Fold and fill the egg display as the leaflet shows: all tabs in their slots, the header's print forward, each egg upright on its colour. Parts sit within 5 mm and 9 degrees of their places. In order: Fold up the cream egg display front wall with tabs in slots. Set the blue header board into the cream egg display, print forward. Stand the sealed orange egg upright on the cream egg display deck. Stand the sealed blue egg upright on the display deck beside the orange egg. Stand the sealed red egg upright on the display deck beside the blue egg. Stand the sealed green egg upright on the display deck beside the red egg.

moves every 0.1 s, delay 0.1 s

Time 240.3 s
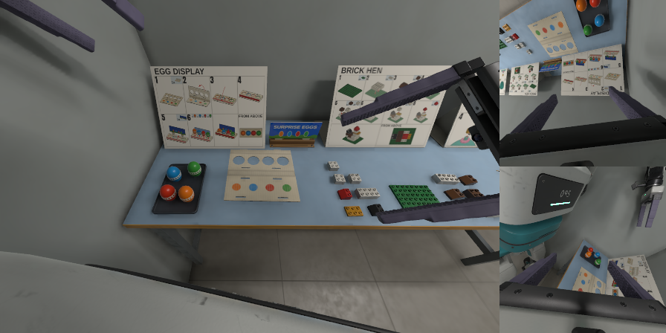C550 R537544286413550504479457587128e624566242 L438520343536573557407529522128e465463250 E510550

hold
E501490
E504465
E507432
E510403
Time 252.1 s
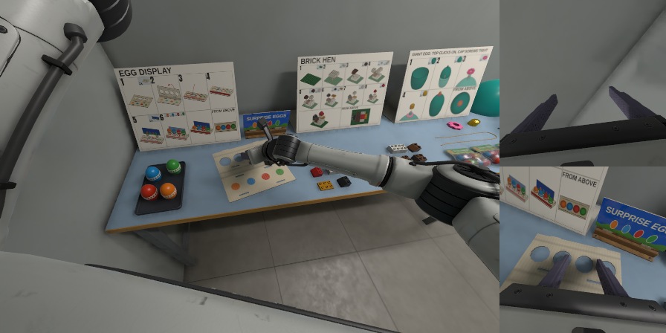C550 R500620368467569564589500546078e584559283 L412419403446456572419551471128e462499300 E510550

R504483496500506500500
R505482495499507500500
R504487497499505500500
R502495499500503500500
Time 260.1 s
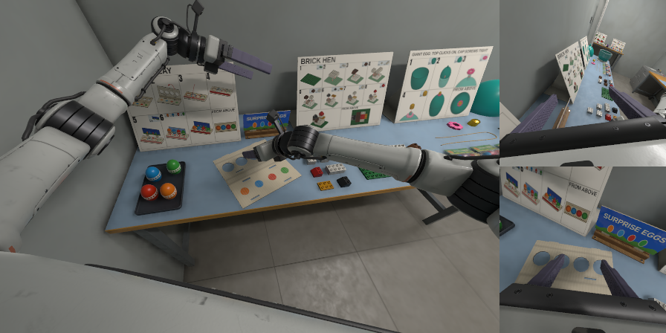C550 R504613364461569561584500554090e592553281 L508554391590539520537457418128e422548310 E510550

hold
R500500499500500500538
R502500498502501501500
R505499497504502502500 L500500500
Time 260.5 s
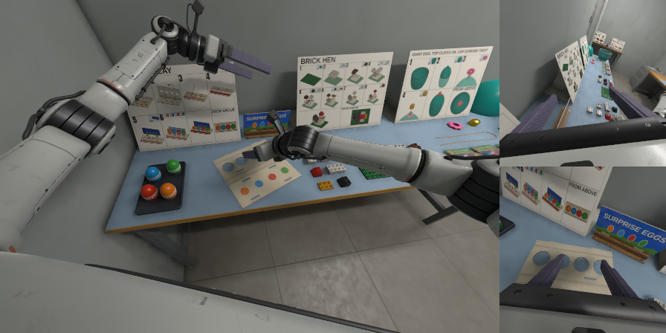C550 R504613363461569561584500554090e593554281 L508554391590539519536457418128e422548310 E510550

R508499496507503504500 L499502499499500501500
R510498495508504505500 L498504498499500502500
R506499495506502504500e510522485 L499503499
Re501526488
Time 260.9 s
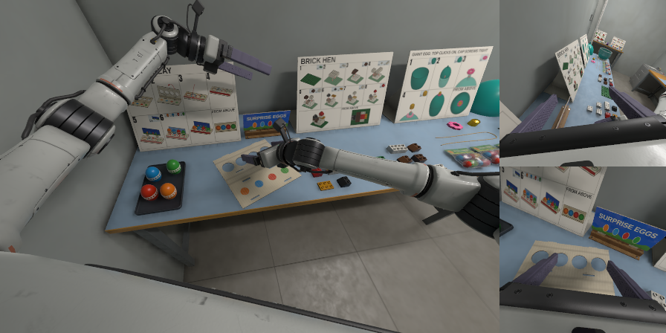C550 R507612361460560569587500550128e598562275 L507555391589541519537457418128e422548310 E510550

R499500500500500500500e495529489
Re492529489
Re491528488
Re489528487 L500500500
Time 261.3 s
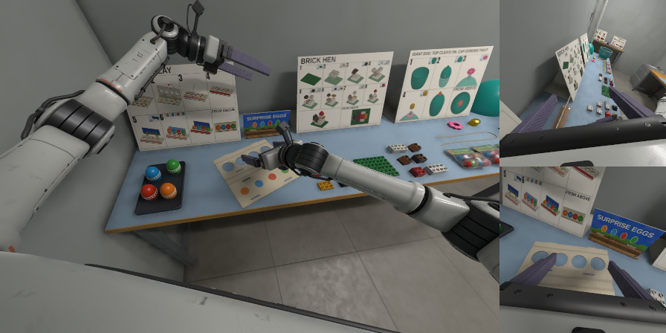C550 R507612361460560570587500550128e595574270 L507555391589541519537457418128e422547310 E510550

Re487528487
R499500500e484527487 L500501500500500500460
R502500498502501501500e490523484 L496510495499500506460
R508499494505503503500e501518480 L491525487498501514460
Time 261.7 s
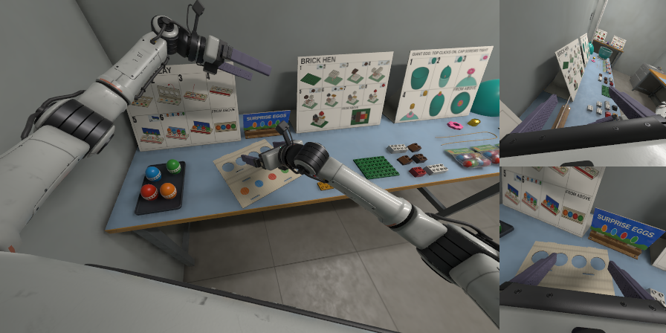C550 R508612361460559570587500550128e590586264 L507556390589542519538457418128e421547310 E510550

R510499492507504504500 L485538480497502521500
R510499492507503503500 L481547475496503526460
R500494492507501503500e488527473 L477551473496503527466
R500495491506501504500e456549455 L474552472496503528500
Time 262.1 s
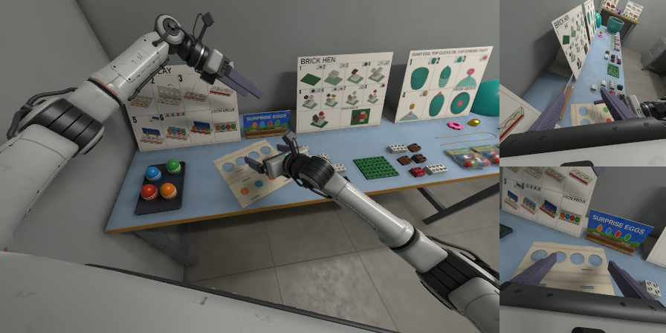C550 R512611358461550577589500546128e590594253 L500574381570570514548468419088e415546308 E510550

R510503491505502503500e450546449 L471552472496504528500
R514506491504502502500e470526459 L469551472496504528500
R509503491505500502500e490511473 L467551473496503527500
R505501491506498502500 L466549474496503527500
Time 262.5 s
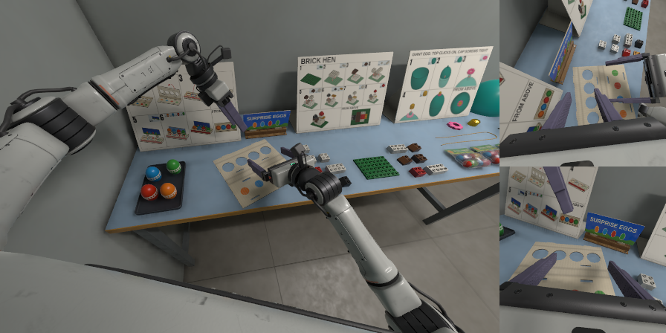C550 R515611354460543581590501544128e576607236 L487597368535593507554485417055e414545308 E510550

R503502490505497503500 L469540478496503523500
R502502489505496503500 L477529484497502517500
R500501490504495503500 L484520489498501512500
R500501493503495502500e512498493 L490511493498501507500
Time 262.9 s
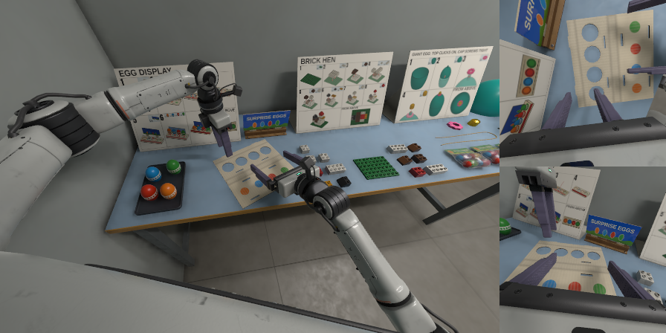C550 R517612349454534582587500549128e583607229 L475613360505600501554498416055e416547308 E510550

R500500496502497501500 L496505497499501503500
R500500497501499501500
R500500498501499501500 L500501500
hold
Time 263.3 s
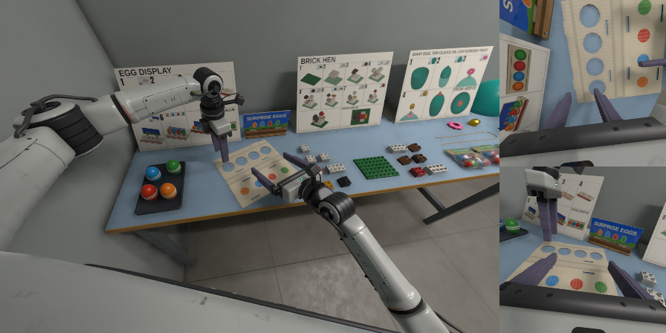C550 R517612347450531581585500553128e585607228 L473615359500600500553500415055e416547309 E510550

L500500500
hold
hold
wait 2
R499506504 L500506501
